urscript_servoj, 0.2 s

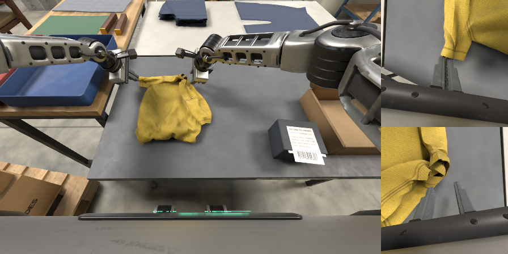R joints 82 10 -108 58 -102 40 -36, 630 -11 39, 45 26 -85, 88 0 47, 35. L joints 88 37 -119 66 -75 31 -69, 630 235 35, 45 -26 -85, -89 0 -46, 2. Torso joints 410. Base. Head 0 58. Camera 109 0 469, 53 0 -85, 0 -100 0
servoj([1.4315, 0.1780, -1.8834, 1.0208, -1.7792, 0.7035, -0.6233]) # right
rq_move(175) # right
servoj([1.5319, 0.6434, -2.0695, 1.1511, -1.3138, 0.5393, -1.2085]) # left
rq_move(249) # left
set_torso([0.410])
set_base([0.000, 0.000, 0.0000])
set_head([-0.0017, 1.0120])

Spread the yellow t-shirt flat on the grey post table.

servoj([1.5021, 0.2568, -1.8778, 1.1579, -1.7880, 0.7493, -0.5750]) # right
rq_move(161) # right
servoj([1.5316, 0.6434, -2.0696, 1.1512, -1.3143, 0.5384, -1.2083]) # left
rq_move(248) # left
set_base([0.000, 0.000, 0.0002])
